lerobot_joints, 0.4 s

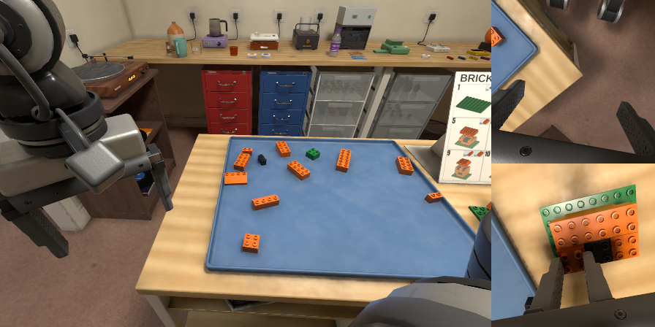R joints 72 125 -97 74 -73 73 -13, 46 -710 846, -1 1 -100, -66 -75 0, 24. L joints 98 13 -76 105 -78 103 -86, 342 -9 997, 0 0 -100, 0 100 0, 110. Torso joints 339. Base. Camera 112 -47 1224, 65 -43 -62, -55 -84 0
{"right_j1.pos": 71.9, "right_j2.pos": 125.1, "right_j3.pos": -97.3, "right_j4.pos": 74.3, "right_j5.pos": -73.5, "right_j6.pos": 72.7, "right_j7.pos": -12.7, "right_grip.pos": 22, "left_j1.pos": 98.0, "left_j2.pos": 13.3, "left_j3.pos": -76.4, "left_j4.pos": 104.8, "left_j5.pos": -78.3, "left_j6.pos": 102.7, "left_j7.pos": -86.3, "left_grip.pos": 100, "t1.pos": 339.0, "forward.pos": 0.0, "left.pos": 0.0, "turn_left.pos": 0.0}

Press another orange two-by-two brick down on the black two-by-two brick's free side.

{"right_j1.pos": 72.0, "right_j2.pos": 124.8, "right_j3.pos": -98.1, "right_j4.pos": 74.2, "right_j5.pos": -73.4, "right_j6.pos": 72.0, "right_j7.pos": -12.7, "right_grip.pos": 0, "left_j1.pos": 98.0, "left_j2.pos": 13.3, "left_j3.pos": -76.4, "left_j4.pos": 104.8, "left_j5.pos": -78.2, "left_j6.pos": 102.8, "left_j7.pos": -86.3, "left_grip.pos": 100, "t1.pos": 338.9, "forward.pos": 0.0, "left.pos": 0.0, "turn_left.pos": 0.0}
